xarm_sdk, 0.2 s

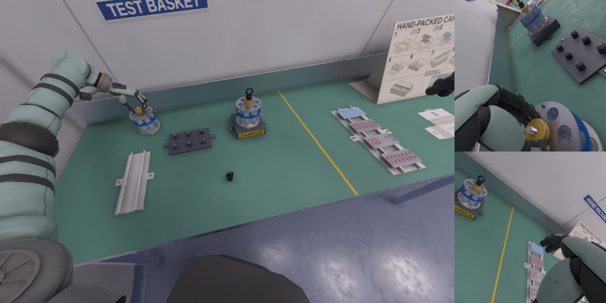R 377 -199 324, 0 0 -100, 100 0 0, 81, tips 13 -31 89, 18 110 90, 3 110 91. L 593 513 102, 0 0 -100, -60 80 0, 24, tips 12 -20 104, 20 -56 105, 5 -57 105. Base. Camera 197 22 464, 57 19 -80, 24 -97 -6
right.set_servo_cartesian([376.6, -199.1, 323.6, -179.9, 0.0, 89.9])
right.set_gripper_position(850)
right.move_thumb(12.6, -31.3, 89.1)
right.move_index(17.6, 110.2, 89.9)
right.move_middle(3.2, 110.4, 90.7)
left.set_servo_cartesian([592.8, 512.6, 102.1, -179.7, 0.0, -143.2])
left.set_gripper_position(250)
left.move_thumb(12.5, -19.9, 104.2)
left.move_index(19.8, -55.5, 105.2)
left.move_middle(4.9, -57.0, 105.3)
base.move(0.0, 0.0, 0.0)

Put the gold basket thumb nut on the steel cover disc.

right.set_servo_cartesian([376.7, -199.3, 323.5, -179.9, 0.0, 89.9])
right.move_thumb(12.5, -31.4, 88.9)
right.move_index(17.6, 110.5, 89.6)
right.move_middle(3.3, 110.5, 90.3)
left.set_servo_cartesian([593.3, 513.3, 103.2, -179.8, 0.0, -143.1])
left.set_gripper_position(244)
left.move_thumb(12.5, -18.9, 104.2)
left.move_index(19.8, -56.5, 105.3)
left.move_middle(4.9, -58.0, 105.3)
base.move(0.1, 0.1, 0.0)
